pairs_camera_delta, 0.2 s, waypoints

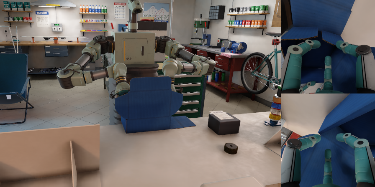R -64 85 1155, 25 91 -33, 90 -9 43, 42, tips 0 -28 147, 26 15 147, -25 14 147. L 139 94 1219, -7 99 13, 86 13 -50, 43, tips 0 30 146, 25 -14 147, -25 -15 147. Base. Camera 1393, 2 -95 -30

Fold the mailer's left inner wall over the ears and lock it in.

R: position x=+18 y=-1 z=+8 rotation rx=+9.7 ry=-18.7 rz=+5.1 grip=-1 thumb thumb_x=+0 thumb_y=+0 thumb_z=+0 index index_x=-1 index_y=-1 index_z=+0 middle middle_x=+0 middle_y=+0 middle_z=+0 | L: position x=+22 y=-46 z=+12 rotation rx=+1.2 ry=-5.4 rz=+7.2 thumb thumb_x=+0 thumb_y=+0 thumb_z=+0 index index_x=+0 index_y=+0 index_z=+0 middle middle_x=+0 middle_y=+0 middle_z=+0 | base forward=+0 left=+0 turn_left=+0.0
